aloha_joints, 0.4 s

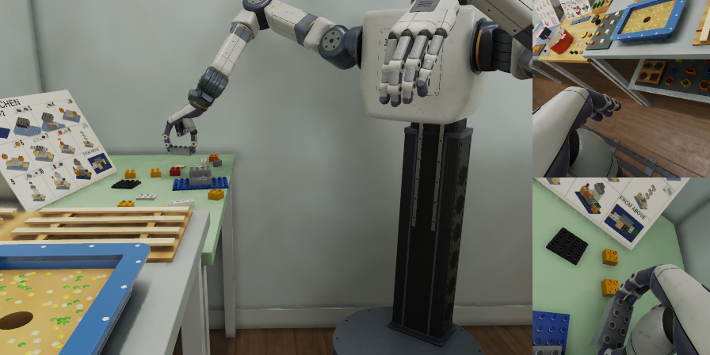R joints 21 114 -59 118 46 -51 110, 330 -616 859, -1 -1 -100, 39 -92 1, 58, tips 15 9 124, 24 82 125, 6 83 125, -10 43 56, -22 42 51. L joints 75 38 -45 104 54 -104 45, 592 199 1085, 0 0 -100, -100 0 0, 96, tips 15 12 123, 21 -106 124, 4 -106 125, -13 -107 122, -28 -104 102. Torso joints 646. Base. Camera 1261 486 1150, -74 -61 -26, -63 77 -1
[1.309, 0.668, -0.786, 1.812, 0.934, -1.808, 0.786, 1.00, 0.015, 0.012, 0.123, 0.021, -0.106, 0.124, 0.004, -0.106, 0.125, -0.013, -0.107, 0.122, -0.028, -0.104, 0.102, 0.358, 1.987, -1.030, 2.057, 0.805, -0.891, 1.911, 0.61, 0.015, 0.009, 0.124, 0.024, 0.082, 0.125, 0.006, 0.083, 0.125, -0.010, 0.043, 0.056, -0.022, 0.042, 0.051, 0.646, 0.000, 0.000, 0.000]

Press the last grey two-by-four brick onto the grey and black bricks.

[1.310, 0.667, -0.787, 1.811, 0.934, -1.808, 0.786, 1.00, 0.015, 0.012, 0.123, 0.021, -0.106, 0.124, 0.004, -0.106, 0.125, -0.013, -0.107, 0.122, -0.028, -0.104, 0.102, 0.355, 1.923, -1.000, 2.227, 0.615, -0.880, 1.829, 0.45, 0.016, 0.033, 0.121, 0.023, 0.070, 0.124, 0.006, 0.072, 0.123, -0.010, 0.043, 0.056, -0.021, 0.041, 0.051, 0.646, 0.000, 0.000, 0.000]
